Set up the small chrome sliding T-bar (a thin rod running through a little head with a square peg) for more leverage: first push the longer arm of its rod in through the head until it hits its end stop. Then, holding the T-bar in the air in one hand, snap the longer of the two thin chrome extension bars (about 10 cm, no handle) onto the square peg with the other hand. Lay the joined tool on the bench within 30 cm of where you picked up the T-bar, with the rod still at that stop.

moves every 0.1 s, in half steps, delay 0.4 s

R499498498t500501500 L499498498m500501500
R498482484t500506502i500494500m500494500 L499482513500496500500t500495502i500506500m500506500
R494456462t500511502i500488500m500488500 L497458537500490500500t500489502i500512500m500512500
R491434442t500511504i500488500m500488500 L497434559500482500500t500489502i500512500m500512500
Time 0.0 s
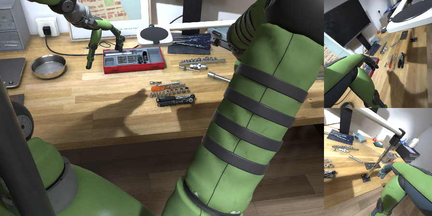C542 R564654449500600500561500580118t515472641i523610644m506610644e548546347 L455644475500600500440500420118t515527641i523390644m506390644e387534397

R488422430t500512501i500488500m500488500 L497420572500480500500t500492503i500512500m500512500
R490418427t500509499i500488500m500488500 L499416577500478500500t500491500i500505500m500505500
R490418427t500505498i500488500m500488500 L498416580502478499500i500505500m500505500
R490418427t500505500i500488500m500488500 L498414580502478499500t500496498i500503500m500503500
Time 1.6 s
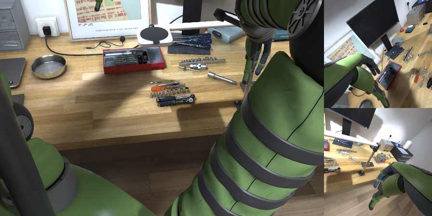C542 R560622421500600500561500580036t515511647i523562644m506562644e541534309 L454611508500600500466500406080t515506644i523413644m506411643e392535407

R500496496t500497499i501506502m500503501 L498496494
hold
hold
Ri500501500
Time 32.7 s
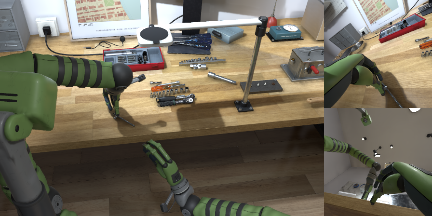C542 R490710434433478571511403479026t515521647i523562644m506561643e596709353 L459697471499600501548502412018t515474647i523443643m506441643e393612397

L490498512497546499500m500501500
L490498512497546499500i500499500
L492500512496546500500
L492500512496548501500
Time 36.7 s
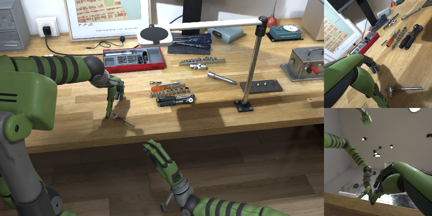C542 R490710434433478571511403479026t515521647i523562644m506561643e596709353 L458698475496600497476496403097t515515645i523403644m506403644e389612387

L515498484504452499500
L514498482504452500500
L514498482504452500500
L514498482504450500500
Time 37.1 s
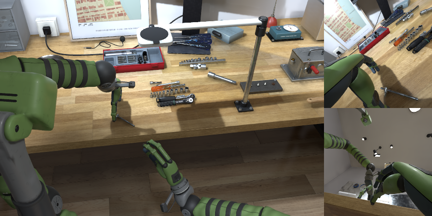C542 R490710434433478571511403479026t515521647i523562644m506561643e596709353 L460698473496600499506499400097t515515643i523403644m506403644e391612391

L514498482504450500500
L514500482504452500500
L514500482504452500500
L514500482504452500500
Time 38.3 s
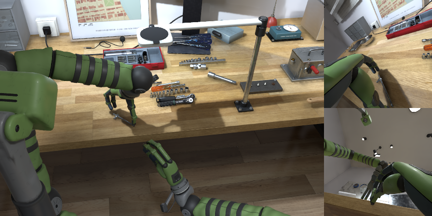C542 R490710434433478571510403479026t515521647i523562644m506561643e596709353 L467698465496600503574505433098t515515643i523403644m506403644e400618417

hold
hold
L499500498
hold
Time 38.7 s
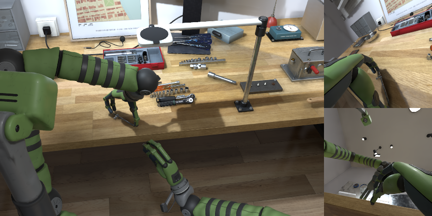C542 R490710434433478571511403479026t515521647i523562644m506561643e596709353 L468701464495600503579506440098t515515643i523403644m506403644e403619422

hold
L502502499
L504506500
L504510500
L502510499t500500502i500502500m500503500
Lt500498502i500501500m500500499
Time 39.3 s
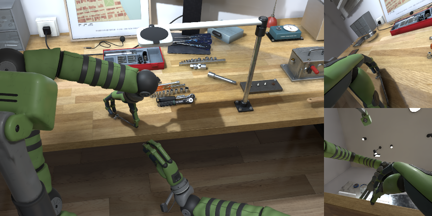C542 R490710434433478571510403479026t515521647i523562644m506561643e596709353 L468702464495600503579506439098t515515643i523403644m506403644e403619422

L499504498t500495502i500503500m500501500
Lt500490503i500505500m500502500
Lt500487504i500507500m500504500
Lt500490503i500504500
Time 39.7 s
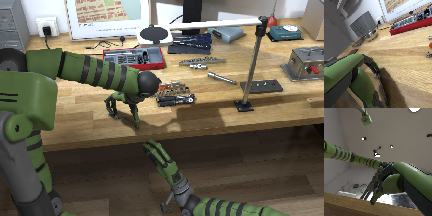C542 R490710434433478571511403479026t515521647i523562644m506561643e596709353 L469703465495600503579506439097t515516644i523404644m506404644e403620423

Lt501488501i500504500m500503500
Lt501492499i500502500
L496502500t501495498i500501500m500501500
L494502500t500497499i500501500m500501500
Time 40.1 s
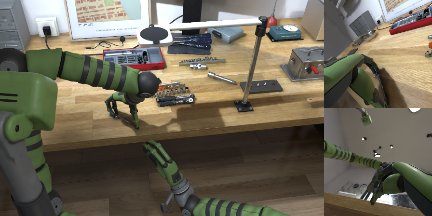C542 R490710434433478571511403479026t515521647i523562644m506561643e596709353 L469703464496600503579505439088t515511646i523410644m506407643e403620423

Li500502500
L494500502t500497501i500503500m500502500
L494500502t500496501
L494500502t500495501
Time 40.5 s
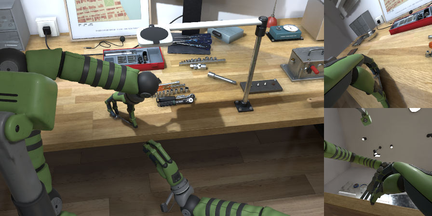C542 R490710434433478571511403479026t515521647i523562644m506561643e596709353 L469704465496600503579505439082t515507645i523411644m506409644e403620423

L493500503i500502500m500501500
L493498503t500495501i500502500m500503500
L493498503500500500500t500495501i500503500
Lt500495501i500503500m500503500
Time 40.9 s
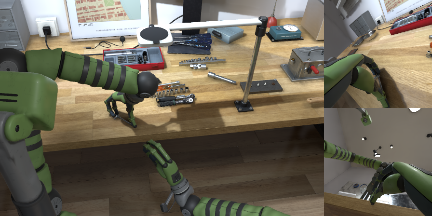C542 R490710434433478571511403479026t515521647i523562644m506561643e596709353 L468704465495600503579506439080t515506644i523413644m506410644e403620423

Lt500495501i500503500m500503500
Lt500495501i500504500m500503500
Lt500495501m500503500
Lt500495501i499504500m500503500
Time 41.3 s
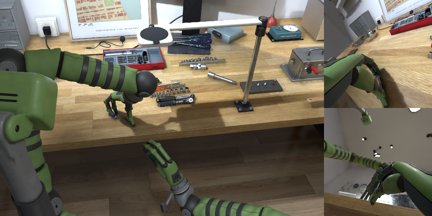C542 R490710434433478571511403479026t515521647i523562644m506561643e596709353 L467704466495600503579505439074t515503645i523415644m506413644e402620422

Lt500495501i499504500m500503500
Lm500503500
hold
Li500502500m500502500
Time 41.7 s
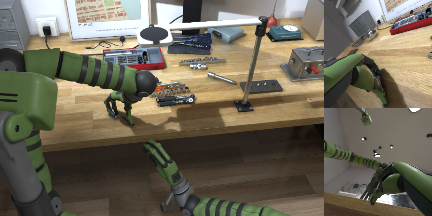C542 R490710434433478571511403479026t515521647i523562644m506561643e596709353 L467704466496600503579505439067t515499645i523418644m506416644e402620422

hold
L496500500t500499500i500501500m500501500
L494500502t500501500
L493500503t500499500i500502500
L493500503t501494501i500504499m500502499
L493500503
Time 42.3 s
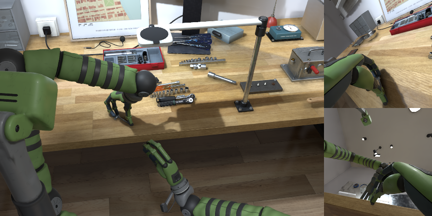C542 R490710434433478571511403479026t515521647i523562644m506561643e596709353 L467704466495600503579505439061t515496646i523421644m506420644e402620422

L493500503t500494501i500503499
Lt500495501i500503500m500502500
L494500502t500495501i500503500m500503500
L494498502499502498500t500495501i500503500
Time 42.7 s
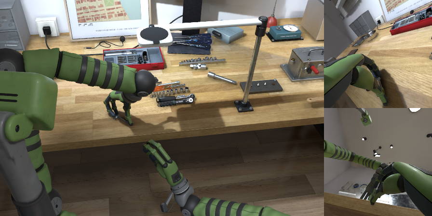C542 R490710434433478571511403479026t515521647i523562644m506561643e596709353 L466704466495600503579505439060t515497645i523423644m506421643e402619422

L493498503t500495501i500503500
L493498503t500495501m500502501
L493498503i500502500
L494498502t500496500i500502500m500502500
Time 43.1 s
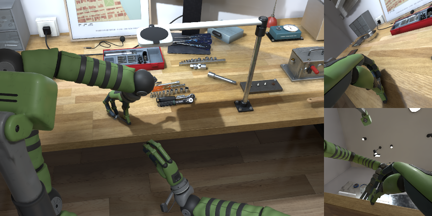C542 R490710434433478571511403479026t515521647i523562644m506561643e596709353 L465704467496600503579505439052t515492646i523426643m506424643e401619421

L494500502t500496500i500502500m500502500
L494500502i500502500m500502500
L494498502499500498500t500496501i500503500m500503500
L493498503t501495501i500503500
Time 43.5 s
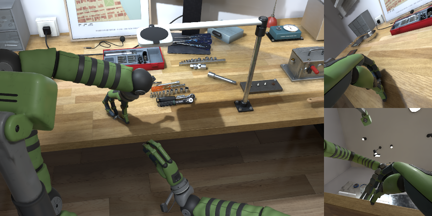C542 R490710434433478571511403479026t515521647i523562644m506561643e596709353 L464703467496600502579504439046t515489647i523429643m506426644e400619420

L493498505m500502500
L493498505i500502500m500502500
L493498503t500497500i500502500
L494498502499500498500t500497500m500502500
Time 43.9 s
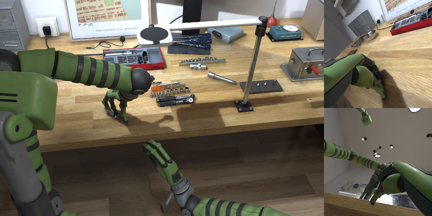C542 R490710434433478571511403479026t515521647i523562644m506561643e596709353 L464703468497600502579504439041t515486647i523432643m506429643e400618419

L494500502t500497500i500502500
L494498502t500497500i500502500m500502500
L493498503499502498500t500497500i500502500
L493498503t500497500i500502500m500502500
